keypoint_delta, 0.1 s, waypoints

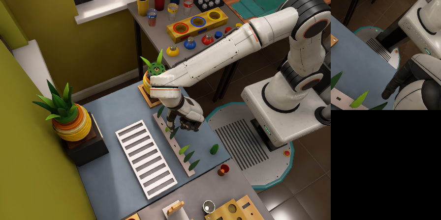R 81 879 404, -18 95 -27, 88 28 39, 14, tips 21 42 177, 22 92 178, 9 62 105, -14 57 94, -31 56 85. Base. Camera 982, 3 88 48, 100 -4 0

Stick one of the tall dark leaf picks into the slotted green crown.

R498508499502500501494498497t500502500i500497500m500500500r500500499l500500500 B500500500
